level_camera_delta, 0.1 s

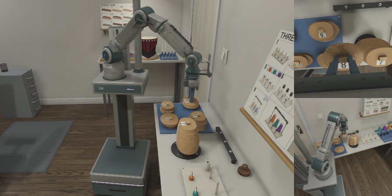R 236 514 1089, 0 100 0, 1 0 -100, 27. Base. Camera 740, -1 42 91, 100 2 0

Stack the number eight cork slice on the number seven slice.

R486499446500500500490 B500500500
